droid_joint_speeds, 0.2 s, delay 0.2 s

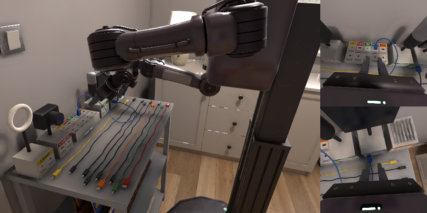R joints 5 0 -4 99 23 -78 -11, 559 -236 85, 42 -5 -91, -13 -99 0, 23. L joints 78 12 -104 84 -52 -50 149, 595 -20 131, 69 -1 -72, -3 -100 -2, 23. Torso joints 785. Base. Camera 125 759 567, 19 -87 -45, -97 -24 5

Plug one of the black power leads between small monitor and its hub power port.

[0.16, 0.34, -0.38, -0.16, 0.60, -0.14, 0.54, 0.79, 0.22, 0.63, -0.14, 0.52, -0.29, 0.52, -0.60, 0.79, 0.001, 0.000, 0.000, 0.00]
